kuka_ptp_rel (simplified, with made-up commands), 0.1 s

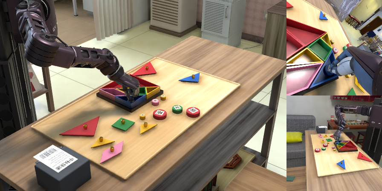R joints 94 76 -122 124 36 -46 70, 434 -274 46, 0 0 -100, 100 5 0, 0, tips 12 35 104, 15 43 106, 6 37 58, -8 34 52, -18 33 47. Torso joints 614. Base. Camera 459 -1608 838, 1 86 -51, 100 -2 -1

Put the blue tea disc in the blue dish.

PTP_REL {A1 -0.11, A2 -0.13, A3 0.07, A4 0.23, A5 -0.21, A6 -0.25, A7 0.34}
